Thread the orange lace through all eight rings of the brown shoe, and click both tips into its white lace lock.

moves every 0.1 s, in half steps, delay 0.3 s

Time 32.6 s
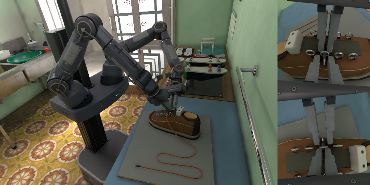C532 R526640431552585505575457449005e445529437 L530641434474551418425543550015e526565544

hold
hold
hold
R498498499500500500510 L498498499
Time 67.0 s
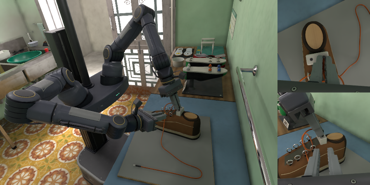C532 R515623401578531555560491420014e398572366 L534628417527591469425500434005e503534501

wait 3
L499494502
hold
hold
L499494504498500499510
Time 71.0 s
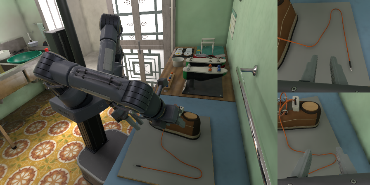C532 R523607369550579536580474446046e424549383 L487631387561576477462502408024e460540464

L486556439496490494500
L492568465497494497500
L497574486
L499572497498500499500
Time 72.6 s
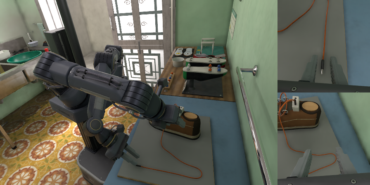C532 R523607369550579536580474446046e424549383 L483654368568571481473500404024e451573447

L501512503
L500526504
L500534504
L499530502
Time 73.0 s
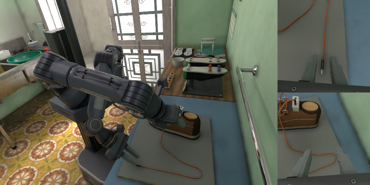C532 R523607369550579536580474446046e424549383 L483655368568571481473500404024e451574447

L499520502
L499510504
hold
hold
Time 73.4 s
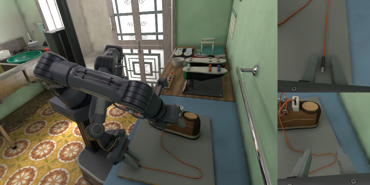C532 R523607369550579536580474446046e424549383 L483661368568571481473500404024e450578446

L499498502500500500476
hold
hold
hold
hold
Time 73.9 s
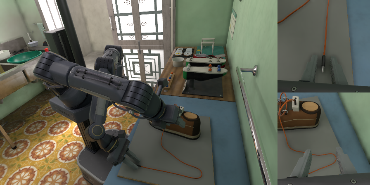C532 R523607369550579536580474446046e424549383 L483662368568571481473500404024e450579446

hold
hold
hold
L500470504500502500500
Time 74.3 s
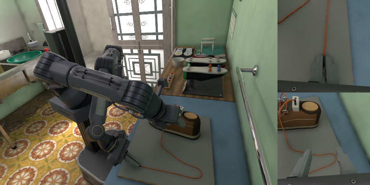C532 R523607369550579536580474446046e424549383 L483662368568571481473500404005e450579446

L504442508501506498500
L508436518502516494500e504422518
L512456530507528494500e505416526
L516474538508536495500e514422526
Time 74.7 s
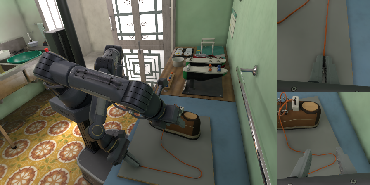C532 R523607369550579536580474446046e424549383 L483658368568571480472500404005e451573447

L515484540511536498500
L514490542515536501500
L512490541516536504500
L512492541518534504500
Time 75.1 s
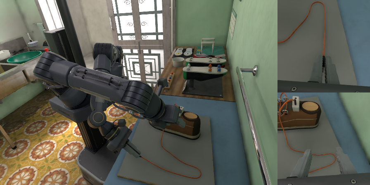C532 R523607369550579536580474446046e424549383 L485650374565569470453506412005e453557452

L512490543518534504500
L512492543518534503500
L512490541518534503500
L512492541519534501500
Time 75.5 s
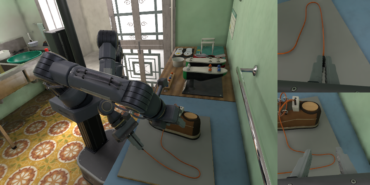C532 R523607369550579536580474446046e424549383 L488649382555575463432514428005e461547459

L514490542518536498500
L514490544515536495500
R495502507 L514490542513536494500
R474520529500498494500 L515490540509536493500
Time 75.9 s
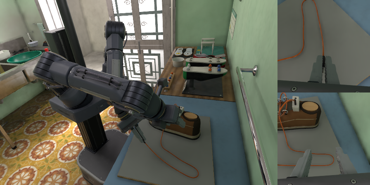C532 R523607369550579536580474446046e424549383 L491647390545580461417522449005e470540466

R452540553502496488500e434480482 L515488540507536492500
R437552564503496486500e422484479 L513488539504536491500
R436554568503496486500 L514488537501538492500
R438554569503496486500 L514492537498538493500
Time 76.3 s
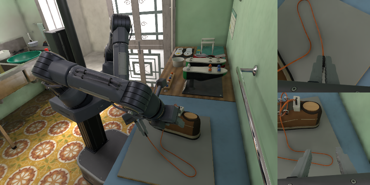C532 R520610373552578536580472446046e417546382 L494645398538582457408529474005e474535473

R438554569505496487500 L512490537496538492500
R436554568505494487500 L510490536494538493500
R437554566503494486500 L511488534494538493500
R438556569503496486500 L511488534493538495500
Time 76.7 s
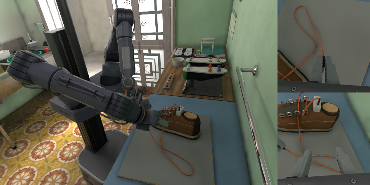C532 R507622386558571539578465448046e403545378 L497643405530580448406535499005e481531481

R444552569505496487500 L509488533493540495500
R469544565504496491500 L509490533493538497500
R498536563502498494500 L508490535494538498500
R522528562 L509490538495540496500
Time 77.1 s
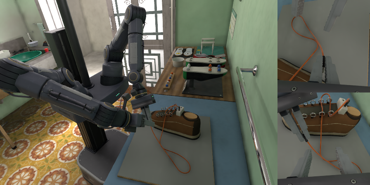C532 R495633399564564543576459449046e392552373 L499641412518576438411539523005e497533495

R532520551 L509490538498538495500
R523510530 L505494526499524497500
R508504512
hold
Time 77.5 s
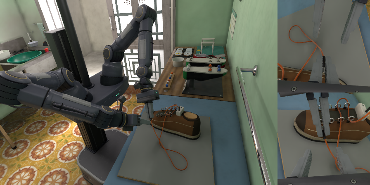C532 R495640411565561545575457449046e397558370 L500639419502574433421543545005e508536510

L498498499
R499498502
hold
R503498503
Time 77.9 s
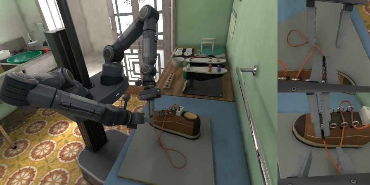C532 R497642414565561545575457449046e399558370 L501639421497574433425543550005e509537512

R508498512
R515500523
R517500528498498499500
R515500523
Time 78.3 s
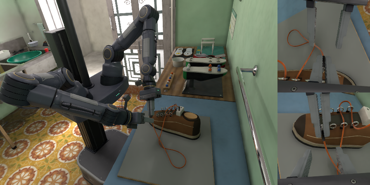C532 R498642415565561545575457449046e400558370 L501639421497574433425543550005e509537512

R509500516
R505500510
hold
hold
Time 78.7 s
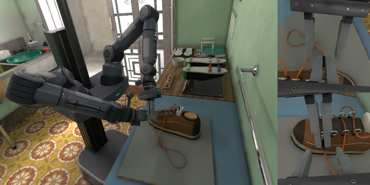C532 R501642419565561545575457450046e404558371 L501639421497574433425543550005e509537512

R499498502501502498460
R499498502501500498460
R499498502500500500460
hold
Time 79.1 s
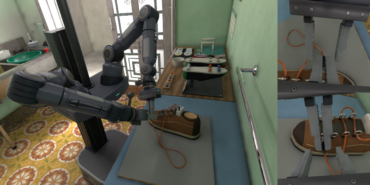C532 R502642419566561545575456450046e405559371 L501639421497574433425543550005e509537512

R499498502500500500462
hold
hold
hold
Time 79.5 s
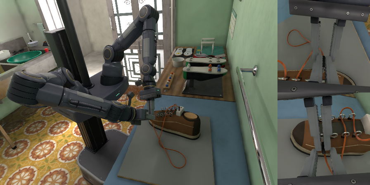C532 R502642420566561545575456450009e405559371 L501639421497574433425543550005e509537512

L499498502500500500510
L499498502500500500509
hold
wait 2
R502504501503498499500 L507500515506496496500
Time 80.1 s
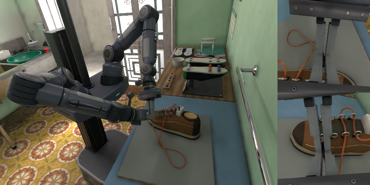C532 R502642419566561545575456450005e405559371 L501639421497574433425543550012e509537512

R506512500506498496500 L519502535517492489500
R510520502509496493500 L529500547523488485500
R512522502509494493500 L532498551523486483500
R512522502509494493500 L533506542520488486500
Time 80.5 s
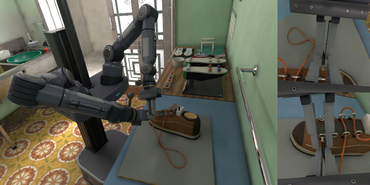C532 R502643420566559547575457450005e405562370 L503639424502577437425543550014e504532510

R513522500509494493500e497564484 L531520525514490490500
R510516502508496495500e498552489 L522524510508494495500
R506508502e501524496 L509514504
Re501508498
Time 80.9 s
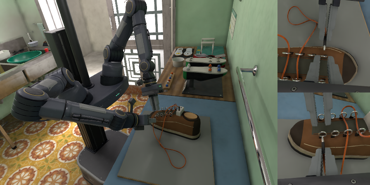C532 R505648420567552553575456450005e404575366 L510641432514584448425543550014e492525503

L499500504
hold
hold
hold
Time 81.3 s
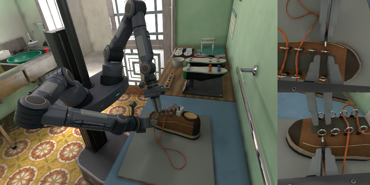C532 R506649420567551555575457449005e404578365 L511643432515585449425543550014e492525501

hold
L497498501
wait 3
R504496512 L500502500
R511492523497500501500 L499504497
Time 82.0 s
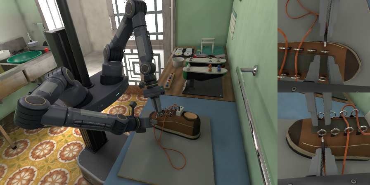C532 R506649420567551555575457449005e404578365 L511643432515585450425543550014e492526501

R512490530 L500506496
R511490528 L501506496
R507492522 L501508496
R506494513 L499506497
L498504499
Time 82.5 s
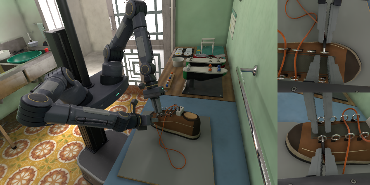C532 R508648424566552554575456450005e408576366 L511644431515585450425543550014e493527500

hold
hold
L499498502501500498486
hold
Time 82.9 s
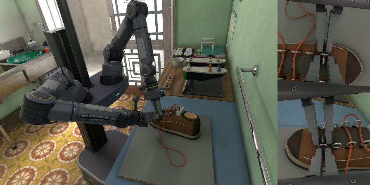C532 R509647426566552554575457450005e409575367 L511646431515585450425543550014e494528499

hold
hold
hold
R499498502
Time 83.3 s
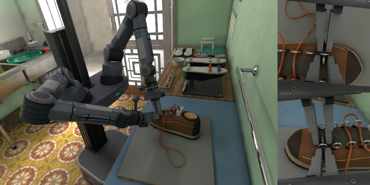C532 R509647426566552554575457450005e409575367 L511645431516585450425544550006e493527498

R499498502500500500510
R499498502500500500509
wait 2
R499496504 L501498503
R493486506 L504494512
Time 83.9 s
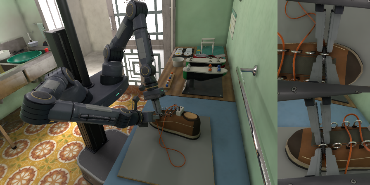C532 R509647426566552554575457450015e409575367 L511645431516585450425543550005e493527498

R488474508 L509492522
R485466511 L511490528
R487466512497502501500 L511492528497502503500
R498480516489506507500 L506492519490508509500
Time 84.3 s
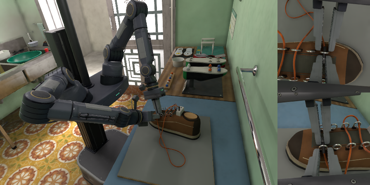C532 R508644427566552554575457450014e408573367 L512645433516585450425544550005e494527501

R511496523480512514500 L501492513480512514500
R517502528474514518500 L500488511475514516500
R517500523474516518500 L500486511474514518500
R511498515481512512500 L499486508480512514500
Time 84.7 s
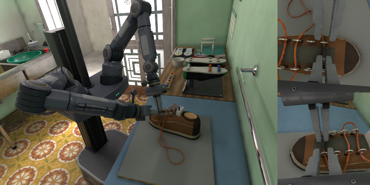C532 R507641430566558548575457450014e412561372 L513643436509582444425543551005e503530513

R507500509 L499490504486506508500
L497494501
hold
L497498501
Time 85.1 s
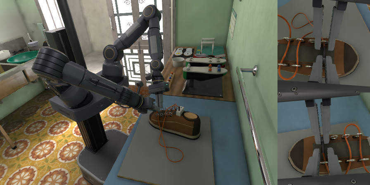C532 R510641433563569534575457450014e424545385 L514641438497574433425543551005e514540531

R497498501500500500486
hold
hold
hold
hold
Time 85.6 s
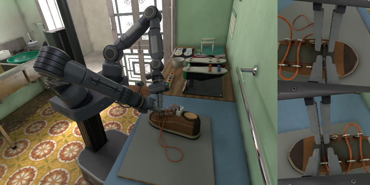C532 R510641433563569534575457450014e424545385 L513641438497573432425543550005e515541532

hold
L497500501500500500510
L498500499500500500509
R499498502
R499498502
L497498501
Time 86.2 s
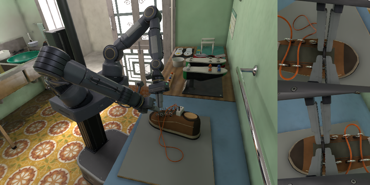C532 R510641433563570534575457450005e424545385 L513641438497573432425543550005e515541532

hold
R497500501497500501500 L499498504497502501500
R498504499489506507500 L507502511488508508500
R500506500481510512500 L515504523477514515500
R502506501477514517500 L522502532471516519500
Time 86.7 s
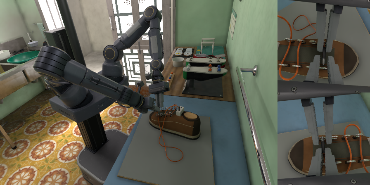C532 R510641433563570534575457450005e425545386 L513641438497573432425543550014e515541532

R501506496475514516500 L521502529471516519500e526620606
R500504494475516516500 L520514516475514516500e521616576
R498504493477514515500 L518528503483508511500
R500498496483510511500 L510522497490504505500
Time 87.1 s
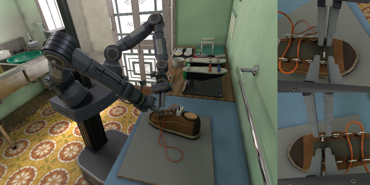C532 R511643433559578520575457450005e434533406 L517642443483561423425543551014e522561553

hold
hold
hold
R497500501
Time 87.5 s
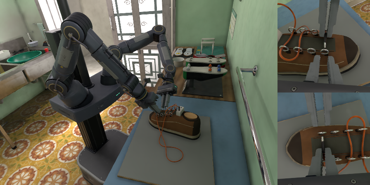C532 R511643432552585504575457450005e439526426 L520646444474551418425544550014e524574558

hold
L498498499
R496500499
hold
hold
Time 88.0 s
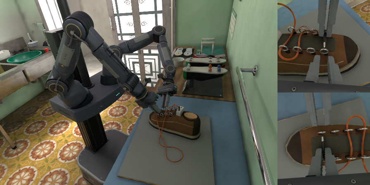C532 R511643432552585504575457450005e439527426 L520646444475551418425544550014e524574558

hold
R505502510503500499500 L497500497
R512504519503498497500 L496502494
R518508522 L496502492
R516506521 L496502492
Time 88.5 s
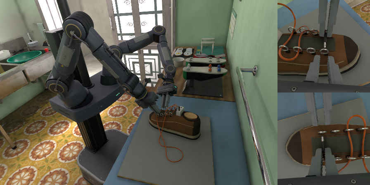C532 R511644432552585504575457450005e439527426 L520646444475551418425544550014e525574557

R511504515 L496502494500502500500
R507502509 L494502493
hold
R499498502 L497500497
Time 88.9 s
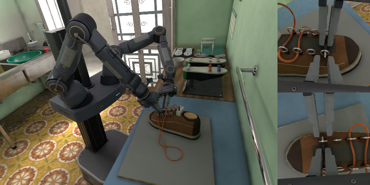C532 R514645437553585506575457450005e442529428 L519646442474551418425544550014e525575556

hold
L498498499500500500486
hold
hold
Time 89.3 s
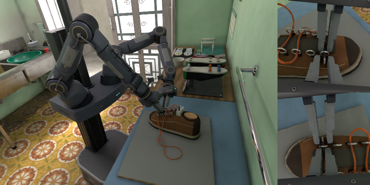C532 R515645438553584506575457450005e443529428 L519647441474551418426543551014e525575555

hold
hold
hold
R496500500500500500510 L498498499
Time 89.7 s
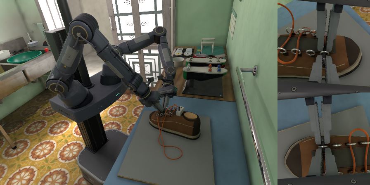C532 R515645437553584506575456450005e443529428 L519647441474551418426543551005e525575555

R496500500500500500509
hold
hold
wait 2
R497492501 L500502504
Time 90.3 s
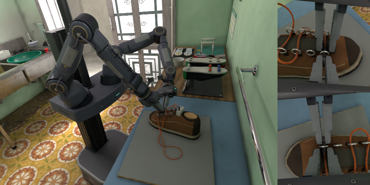C532 R515646438553584506575457450014e443529428 L519647441474551418426543551005e525575555

R492482504 L508504514
R489474507 L516506521
R486472508 L519506522
R492480510503498499500 L513502518503498499500
R503490516508496495500 L501490513508496495500
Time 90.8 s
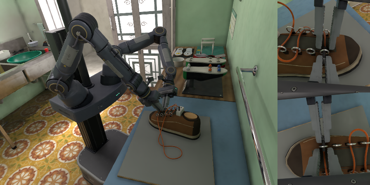C532 R515644438553584506575456450014e441527430 L520648443474551418426543551005e525576557

R511500517514494492500 L493480508512494492500
R513500518514492490500 L491476507512492492500
R511498517512492490500 L491478507511492493500
R510496514509494493500 L490478509512494492500
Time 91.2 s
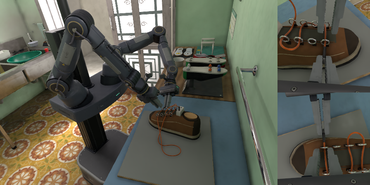C532 R514640441555583510575457449014e439527425 L523647447476554419426543551005e523570558

R505498508506496496500 L492480505509496493500
R502500505 L494486504506498496500
R500502504 L497492503
hold
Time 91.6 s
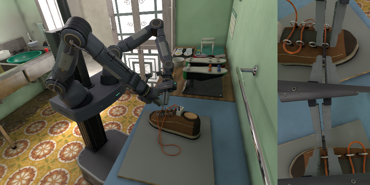C532 R517640444558579519575457450014e439531415 L521643448484562423426543551005e520558555

hold
hold
R496498499500500500486
hold
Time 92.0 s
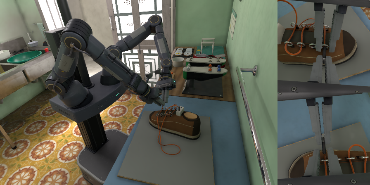C532 R517641445559579520575457450014e439532415 L521642449484563424426543551005e520557555

hold
hold
hold
hold
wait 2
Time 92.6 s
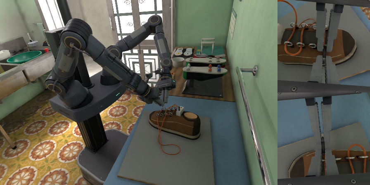C532 R517641444559579520575457450005e439532415 L521642449484563424426543551005e520557555

L498498499500498500510
L498498499500498500509
hold
hold
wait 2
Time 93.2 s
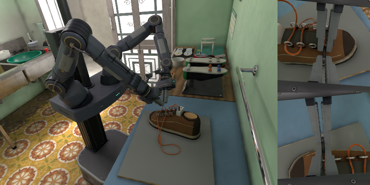C532 R517641445559579520575457450005e439532415 L521642449485563424425543551015e520557555

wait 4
R498498499 L496498499
hold
hold
R498498499
hold
R496494500503500499500
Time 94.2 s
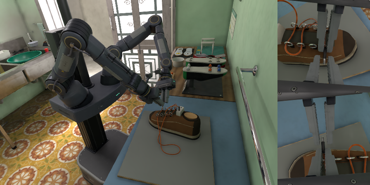C532 R517641444559579520575457450005e439532415 L521641449485563424425543551014e520557555

R485474505512494492500
R476452508521488484500
R469434508528484483500
R466428504530484482500 L499496497
R459422491530484482500 L511480487503500499500
R452420475528486483500 L519466473506498496500
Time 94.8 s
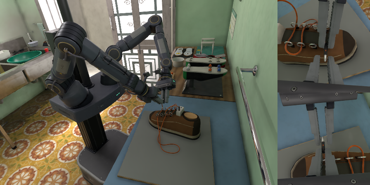C532 R514635445562572530574456449005e430535399 L521641449485563424425543551014e520557555

R449418459526488488500 L504472461514492490500
R446420452525490490500 L484488458523488485500
R448426451524492492500e397522468 L474496460526486482500
R450430451524492494500e406520477 L474496462526486482500
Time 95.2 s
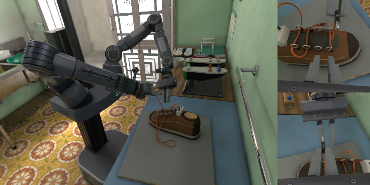C532 R506619443566557549575458449005e407542381 L524637445487566426425543551014e518549547

R455434455521492495500 L476496467523486483500
R458438459519492494500 L476498467521486484500
R459442461517494494500 L478500468521488484500
R455434455520494493500 L486510469516492487500
